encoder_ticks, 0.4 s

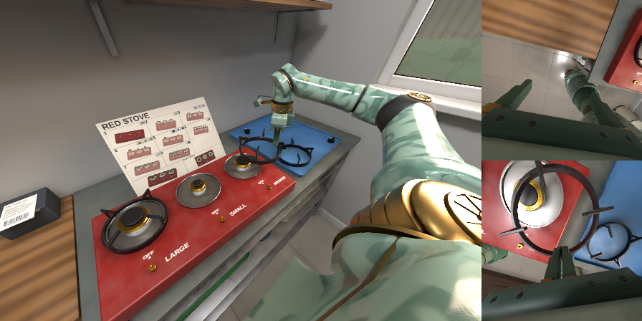R joints 109 79 -96 95 -127 117 -57, 435 -490 185, -1 0 -100, 56 -83 0, 5. L joints 158 73 -130 122 154 -121 86, 357 354 283, 0 0 -100, 0 -100 0, 110. Torso joints 333. Base. Head -41 40. Camera 133 -56 519, 58 -50 -64, -65 -76 0
3283,2944,955,3131,607,3382,1401,5,3844,2879,564,3436,3804,671,3027,110,333,0,0,2048,1586,2502

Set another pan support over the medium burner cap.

3307,2898,921,3181,646,3348,1413,0,3846,2880,564,3436,3806,670,3028,110,333,0,0,2048,1586,2502
